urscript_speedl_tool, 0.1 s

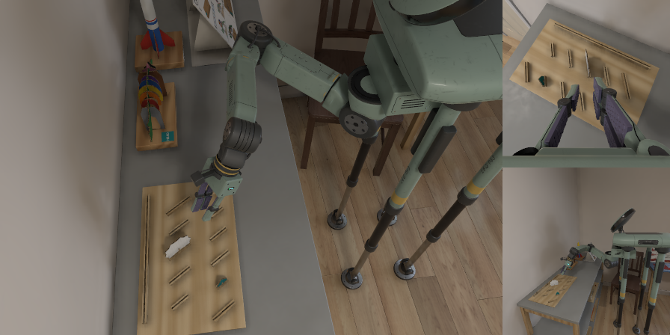R -140 913 470, -42 86 -29, -55 2 83, 24. Base. Camera 1065, -2 84 55, 100 2 0

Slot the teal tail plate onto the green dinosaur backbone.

speedl(in_tool([0.029, -0.225, 0.062, 0.05, 0.09, -0.11]), a=5)
rq_move(204)
set_base([0.000, 0.000, 0.00])
